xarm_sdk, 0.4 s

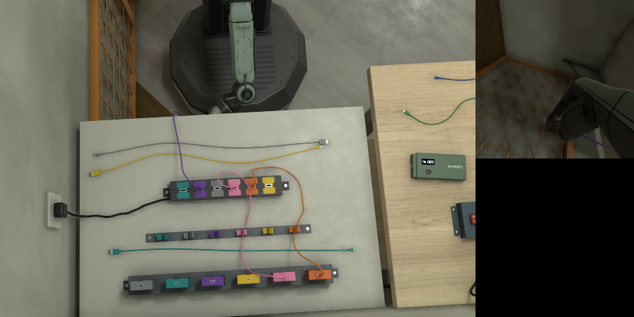R 428 -216 530, -1 -94 -33, 99 -5 11, 0, tips 20 47 149, 22 66 150, 8 54 76, -14 51 67. Base. Camera 865 -55 2269, -20 1 -98, 5 100 0
arm.set_servo_cartesian([428.1, -215.6, 530.2, 160.8, 69.7, 69.1])
arm.set_gripper_position(0)
arm.move_thumb(20.1, 46.6, 148.5)
arm.move_index(21.8, 66.3, 150.2)
arm.move_middle(8.4, 53.6, 75.6)
arm.move_ring(-13.6, 51.3, 67.3)
base.move(0.0, 0.0, 0.0)

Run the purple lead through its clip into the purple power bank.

arm.set_servo_cartesian([427.8, -215.6, 530.2, 160.4, 69.8, 68.7])
arm.set_gripper_position(1)
arm.move_thumb(20.1, 45.5, 148.5)
arm.move_index(21.8, 67.3, 150.2)
arm.move_middle(8.4, 53.5, 75.5)
arm.move_ring(-13.6, 51.4, 67.2)
base.move(0.2, 0.0, 0.0)
